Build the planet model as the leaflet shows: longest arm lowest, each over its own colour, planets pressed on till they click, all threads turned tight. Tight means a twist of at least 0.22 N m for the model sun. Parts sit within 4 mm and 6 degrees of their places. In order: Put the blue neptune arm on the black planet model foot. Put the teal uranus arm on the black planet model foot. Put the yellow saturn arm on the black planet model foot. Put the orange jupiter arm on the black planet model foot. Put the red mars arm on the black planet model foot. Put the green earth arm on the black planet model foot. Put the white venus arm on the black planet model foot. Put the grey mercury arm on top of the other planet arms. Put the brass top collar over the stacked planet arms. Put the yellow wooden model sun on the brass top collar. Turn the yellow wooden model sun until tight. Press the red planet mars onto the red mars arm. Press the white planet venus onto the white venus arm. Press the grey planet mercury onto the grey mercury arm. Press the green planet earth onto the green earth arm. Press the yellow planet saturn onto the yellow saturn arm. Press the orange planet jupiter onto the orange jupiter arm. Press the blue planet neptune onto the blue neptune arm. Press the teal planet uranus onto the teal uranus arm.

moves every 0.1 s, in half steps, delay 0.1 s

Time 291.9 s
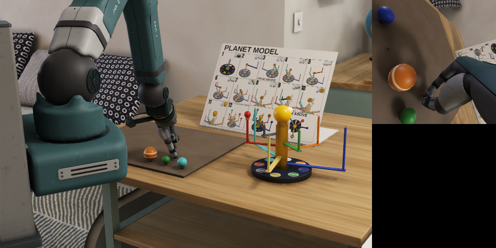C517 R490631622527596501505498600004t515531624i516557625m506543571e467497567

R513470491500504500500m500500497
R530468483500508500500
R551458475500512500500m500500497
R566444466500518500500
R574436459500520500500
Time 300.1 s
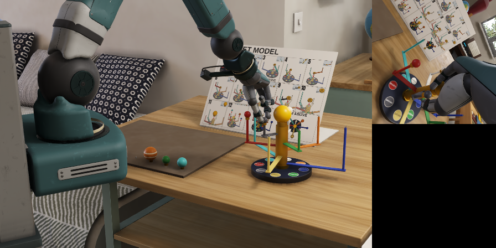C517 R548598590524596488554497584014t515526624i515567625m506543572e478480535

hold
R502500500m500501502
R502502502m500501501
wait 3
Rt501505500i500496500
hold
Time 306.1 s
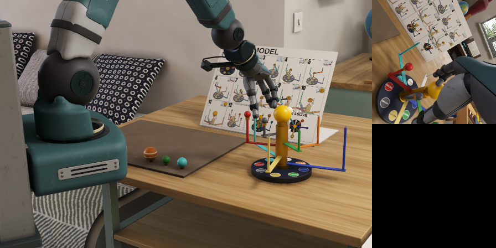C517 R548592590524596487554498584090t515491624i521602625m506589625e475478533

Ri502503499
R500498500t500505501i501494501m500493500
R490486501t500511501i500488501m500488500
R479476506502500502500t500515501i500489500m500488500
R463486510504500504500t500513500m500488500
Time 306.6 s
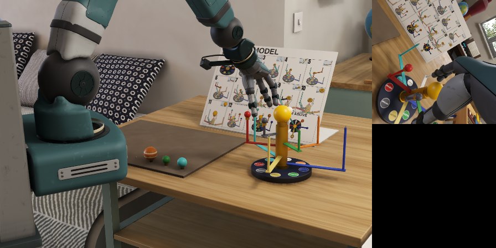C517 R548591590524596488554498584086t515496624i523595627m506597625e474478532

R446502515503498506500t500511500i501494499m500488500
R436516520503496506500t500512500i500489500m500488500
R430524521505496507500t500513500i500488500m500488500
R428530521505496509500t500511500i500489500m500489500
R425536523505496509500t500508500m500495500
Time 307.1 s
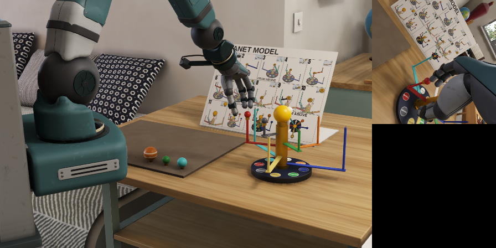C517 R532593595519598492552497585051t515515625i524581625m506580625e469476532

R421546524505496509500t500502500i500495500m500496500
R415552526505494511500t500502500i500496500m500498500
R413554528503494510500t500505499i500496499m500495499
R411554527503492510500t500499500i500499500m500499500
R411554527503492510500t500507499i500496499m500496499
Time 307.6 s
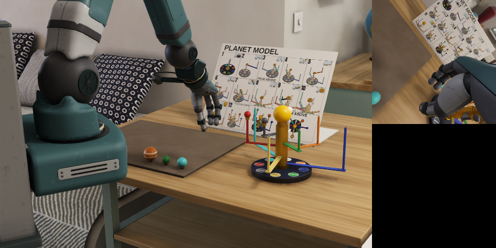C517 R511606601511599496548498588037t515521624i524573625m506572625e468478539

R411552527505492511500t500499500i500500501m500501500
R413552528503492510500t500499500
R417550526503492510500
R432540521503494508500
R450528515501494506500
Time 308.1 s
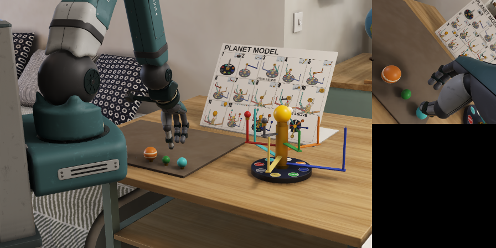C517 R489620607502600499542500591038t515521624i524573626m506573625e466484551

R471514507i500500499
hold
hold
hold
R498516502
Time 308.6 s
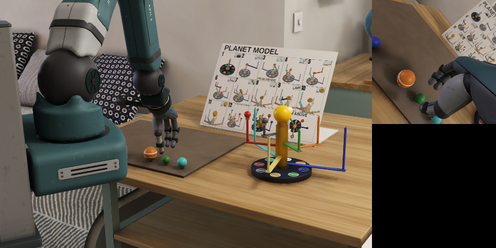C517 R484622609500600500540500592038t515520624i524573625m506573625e465486556

R500530500
R500536500
R500532500
R498520500
hold
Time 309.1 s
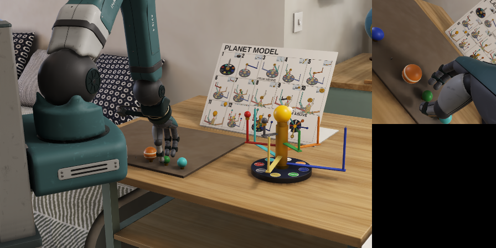C517 R484630609500600500540500592038t515520624i524573625m506573625e467492562

hold
hold
Rt500504500i500496500m500496500
hold
Rt500504500
Rt500504500i500496500m500496500
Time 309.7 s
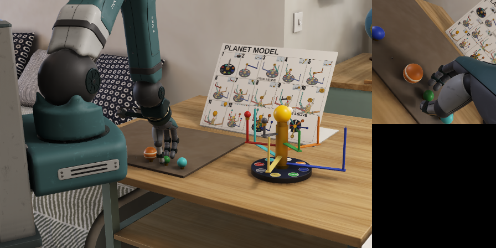C517 R484630609500600500540500592031t515524624i524570625m506569625e467492562

Ri500496500m500496500
Rt500503500
Rt500504500i500496500m500496500
Ri500496500m500496500
Rt500504500m500496500
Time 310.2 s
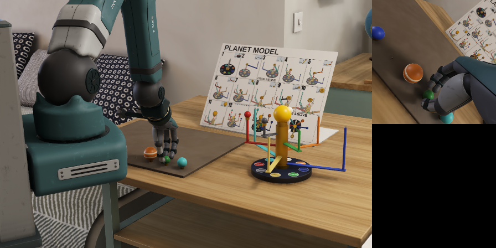C517 R484630609500600500540500592021t515529624i524564625m506564625e467492562

Rt500504500i500496500m500496500
Rt500504500i500496500m500496500
Rt500499500i500496500m500496500
Ri500496500m500501500
Ri500496500
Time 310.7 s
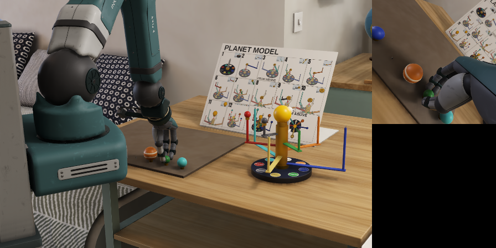C517 R484630609500600500540500592015t515530625i524559625m506560625e467492562

Ri500495500
Rt500505499i499500500m500497500
Rt500507498i499500499m500496499
Rt500506499
R502494500t501505499i500498499
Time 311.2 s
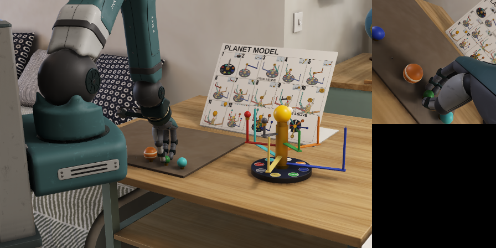C517 R484630609500600500540500592014t515531624i523559625m506560625e467492562

R502480500t500505499i500497499m500497499
R502466498t501507499
R502458496500502500500
R513458495500504500500i499497499
R527462491500508500500
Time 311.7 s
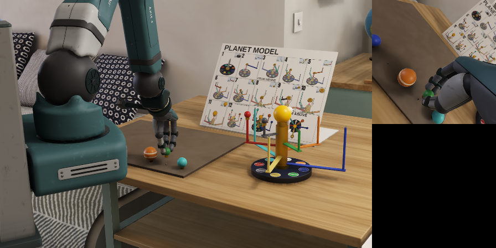C517 R485623609500600500541500591013t516531624i524558625m507560625e465487557

R546464482500512500500
R567462472500518500500
R584458466500522500500
R594454463500526500500t500506498m500496499
R598452461500526500500t500507498i499496499
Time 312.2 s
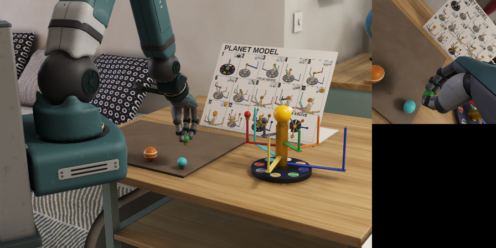C517 R500612603500600500554500584013t516531625i524558625m507560625e467481546

R598452461498524500500t500508498m500495498
R598452459498524500500t500509498
R600450460500524498500
R601452458500522498500m499496498
R601454458500522500500
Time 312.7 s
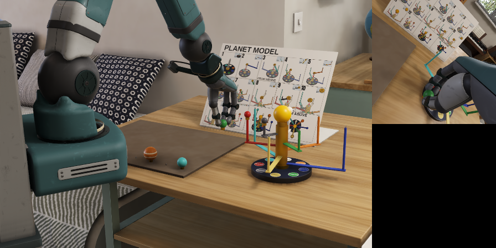C517 R527598592500600500573500568013t516531625i523558625m507559625e469476532

R599456457500522500500
R596462459500520498500
R596472459500518498500
R596486459498518500500
R592502461498516500500
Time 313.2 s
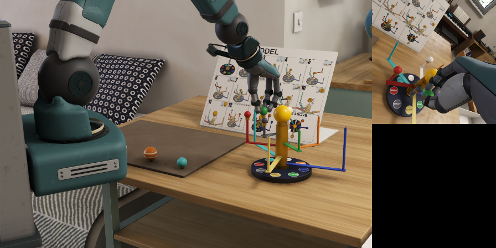C517 R550590584500600500583500555012t515532625i523558625m506559625e473476529

R588512462500516498500
R574516467500512498500
R553518475500508498500
R530514485500504498500
Rt500505498i500497499m500497499
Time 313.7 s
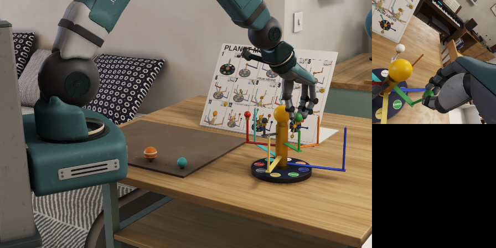C517 R568594576500600500589500546012t515532625i523558625m506559625e485482529

hold
hold
hold
R500506500
R498514500
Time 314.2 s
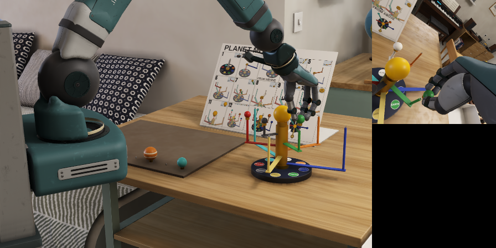C517 R569594576500600500589500545013t515531624i524558625m506559625e486483529

R500516500
R500512500
R500506500
hold
hold
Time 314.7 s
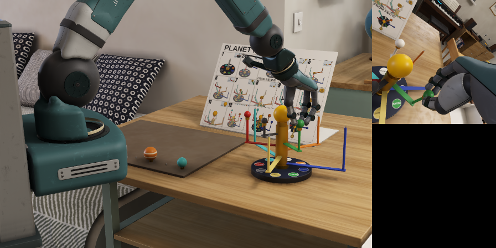C517 R568597576500600500589500546013t515531624i524558625m506559625e487484530

hold
Rt500508498i499496499m500496498
R500502500t500515496i499493498m500493497
R500508500t501521493i498490496m500490495
R500514500t501521493
R500520500t502523492i498490496m499489495
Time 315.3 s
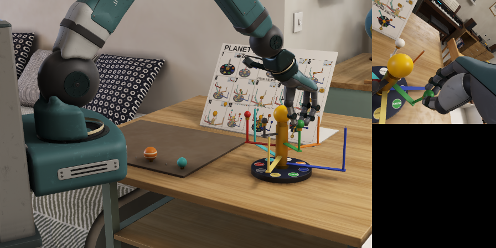C517 R568597576501600500589499546011t515532624i524557625m507559625e488484530

R500526500t502526490i498489495m499488494
Rt503529488i497487495m499486494
R500524498t504531487m499486494
hold
hold
R500516498
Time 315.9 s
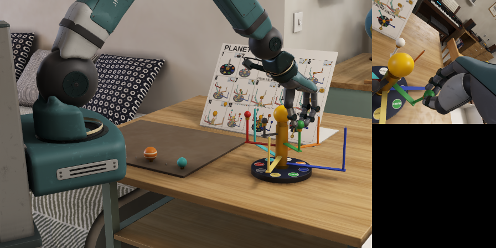C517 R568598576501600500589499546011t515532624i523557625m506558625e488484531

R500508498
R502500498
R502494498
R502494498
R500494498
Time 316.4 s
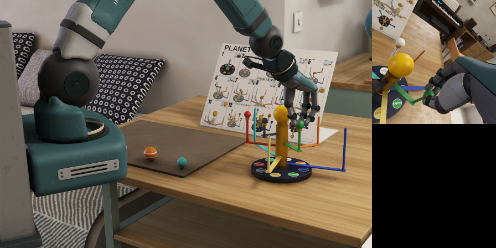C517 R568597576500600500589500546010t515533624i523557625m506559625e487484530

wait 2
R502496500t501515495i499492497m500492496
R502498500t499500500i500499500m500499500
Rt500498500i500502500m500502500
Rt500497500i500505500m500505500
R500498498t500491500i501512500m500512500
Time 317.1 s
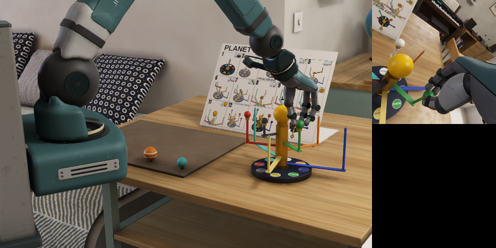C517 R568597576500600500589500546014t515530624i524558625m506559626e487484530

R498492500t500488500i500514500m500513500
R494476501t500492500i500510500m500509500
R485460507500498500500t500497500
R468460515500494500500m501500500
R451470525500490502500
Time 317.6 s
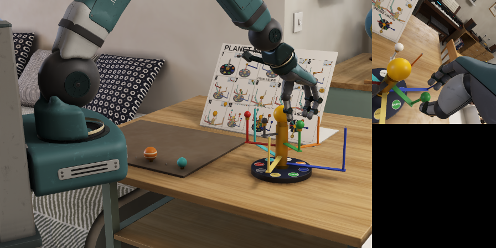C517 R566591577501600500589499546037t515520624i524572625m506573625e482480529

R434482536500486502500t500501500
R424490541500484500500
R417498544500482500500
R415506546500482502500
R411516548500482502500
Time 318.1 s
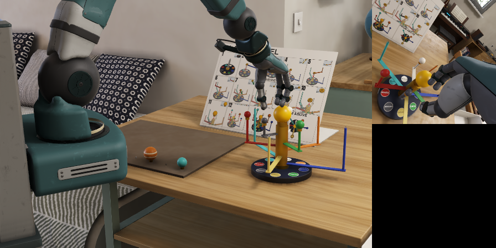C517 R548588586501600500581500558036t515521624i524572625m507572625e472476529

R407522549500480500500
R405524551500478500500
R402526553500476500500
R400526555500476502500
R400526555500476502500
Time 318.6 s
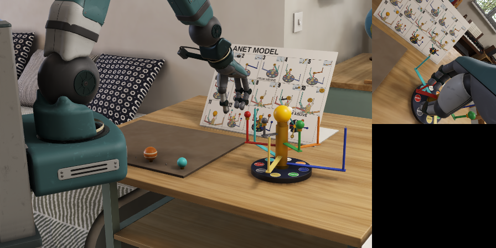C517 R527593597501600500570500572036t515521624i524572625m507572625e467475532

R400526555500476502500
R398526554502474500500
R398526552502474500500
R398526552500474500500
R398526554500474502500
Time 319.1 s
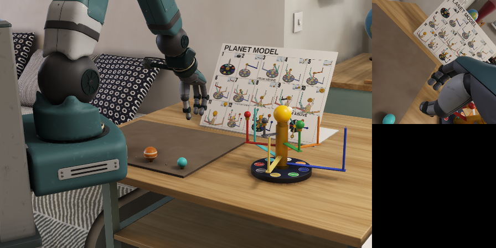C517 R501600610501600500551500586036t515521624i524572625m507572625e462476539

R398526554500474502500
R398526554502474502500
R398526552502474500500
R398526552500474500500
R396526552500476502500
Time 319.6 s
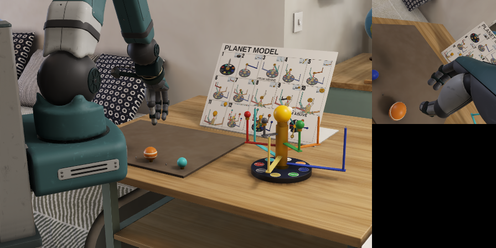C517 R476607623501600500529500596036t515521624i524572625m507572625e457480549

R396526552502476502500
R398526552502476500500
R399526550502478500500
R399526550500478502500
R401524549500480502500
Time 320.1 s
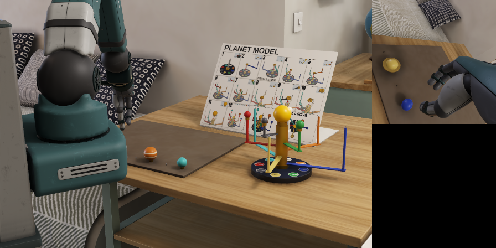C517 R451614636501600500508500600036t515521624i524572625m507572625e448486560

R405524547502482502500
R422518539502486500500
R443514527502490500500
R469506513502494500500
R487502505
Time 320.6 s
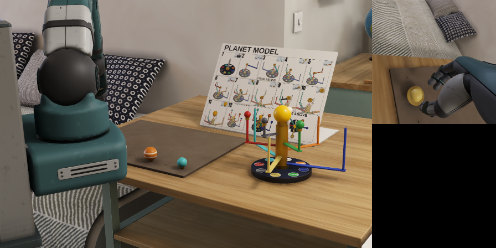C517 R430619647500600500493500600036t515521624i524572625m507572625e440494569

hold
hold
R500512500t500501500m500499500
R500522500t501507499i500497500m500497499
R500528500t500503500m500497500
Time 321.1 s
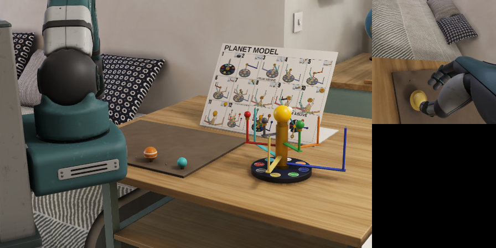C517 R429621648500600500492500600036t515522624i524572625m507572625e439496570

R500528500t501508499i499496500m500496499
R500528500t500499500i499500500m500501500
R500526500i500500501m500501500
R500516500i501501500
hold
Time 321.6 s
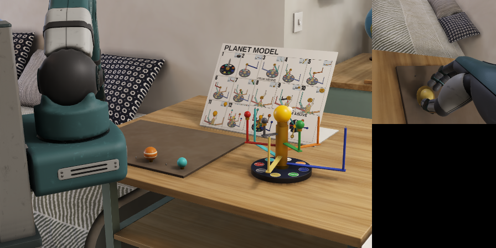C517 R429628648500600500492500600029t516526624i523569625m507570625e438499574

Rm500500501
hold
Rt500503501i500495500m500496501
Rm500495500
R500502498498500500500t500504500m500495500
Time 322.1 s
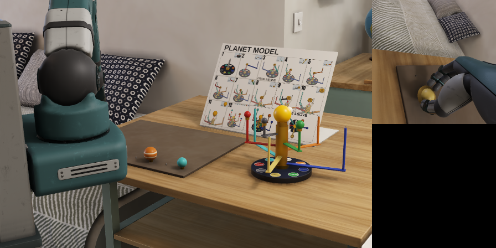C517 R429628648500600501492500600029t515525624i524569625m507569625e438500574

Rt500500499i500495500m500494500
Ri500499500m500495500
Rt500499500m500495500
Rm500494499
Rt500503499i499497499m500499499
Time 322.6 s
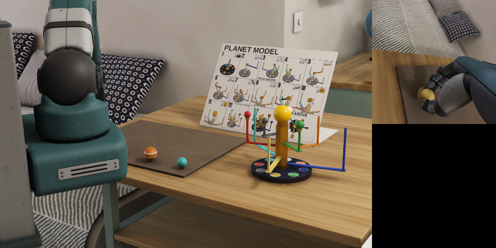C517 R429628648500600500492500600024t515525624i524564626m507562626e438500574

Rt500508498i499495499m500498499
Rt500510498
Ri499494499m499496499
hold
R500500498t501509498
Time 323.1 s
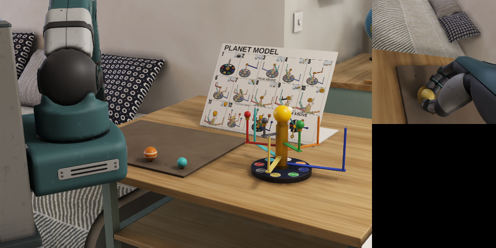C517 R429628648500600500492500600022t515526624i524564626m506561625e438500574

R500490498
R502476496
R509472493500502500500t501508498i499493498m500496498
R519474486500504500500t500503500m500498500
R541476472500508500500t500502500m500498500
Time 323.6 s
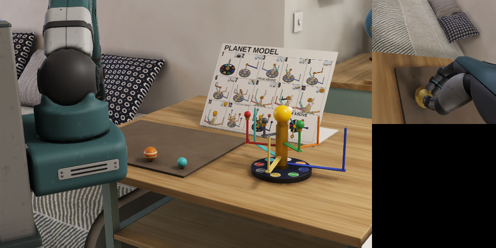C517 R430623647500600500493500600008t516535622i523558624m506557624e439496571

R558472459500512500500t499498502i501499501m501499502
R569472450500514500500t499499502m501498501
R575474449500516500500t499500501i501499501m500497501
R575478453500516500500t500504500i500496500m500495500
R549488469498510500500t500505500i500496500
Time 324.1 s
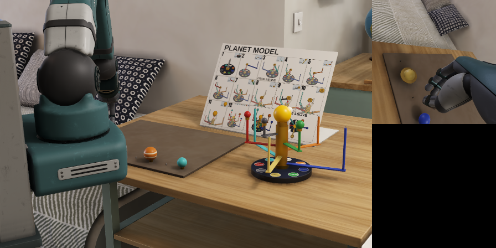C517 R444617637500600500503500600007t515534624i524556625m507555625e445489563

R519496488498504500500i500496500
Rt500504500i500497500
R500500500t500501500i500501500m500504500
Rt500486500i501517500m500518500
Rt500475500i502529501m500524500
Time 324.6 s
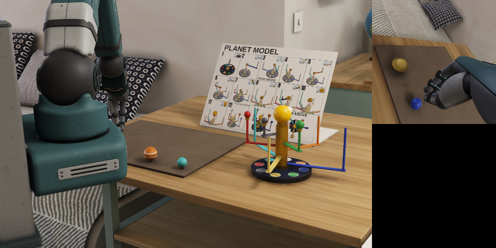C517 R450616633500600500508500600000t515539624i524552625m507551625e448486560

Ri501524500
Ri499514500m500515500
R500500500
Rm500504500
hold
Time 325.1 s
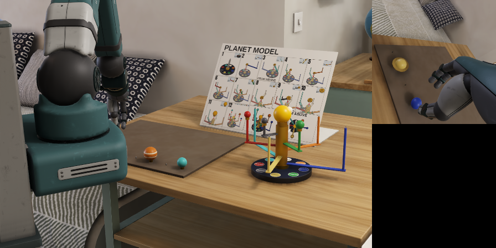C517 R450616633500600500508500600049t515515624i524579626m507578625e448486560

hold
R500498500
R500496500
hold
hold
R476504516500494500500t500503500i500497499m500498500
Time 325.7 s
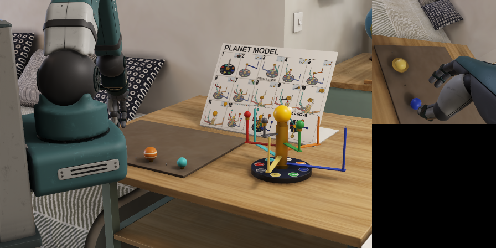C517 R450615633500600500508500600050t515514624i524579626m507579625e448486560

R450508535500488500500t500506500i500495499m500495500
R429514551500484500500i500494500
R416516558502482500500t500504500m500495500
R425514551502484500500i500499500m500499500
R442508539500488500500t500506499i499498499m500497499
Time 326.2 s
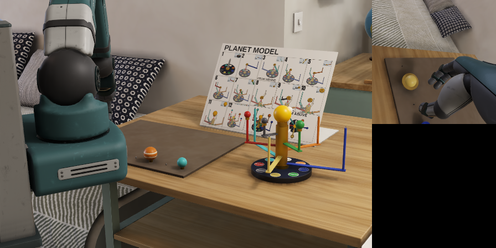C517 R436618643500600500497500600040t515520624i524573625m507574625e442491566

R466504521t500501500i500498500m500499500
Rt500504500i500497500m500497500
Rt500498501i500502501m500501501
Ri500501500m500500501
Rm500501500
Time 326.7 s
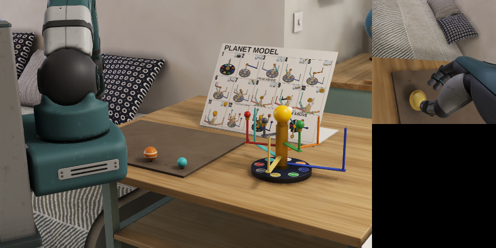C517 R429619648500600499492501600034t515523624i524571625m507572625e439494569

hold
R500506500t500503499i500499500m500498499
R500518500t500507499i500497500m500496499
R500528500t500503500i500499500m500499500
R500530500t500505500i500498500m500498500
R500528500t500499500m500500501
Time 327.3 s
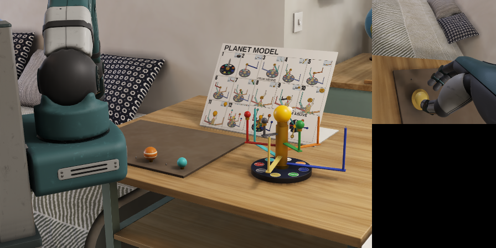C517 R429622648500600499492501600030t515526624i524570625m507570625e439496571

R500528500t500504499i500497500m500497500
R500522500t500498500i500499500m500499500
hold
Rt500497500m500501500
Rt500498501
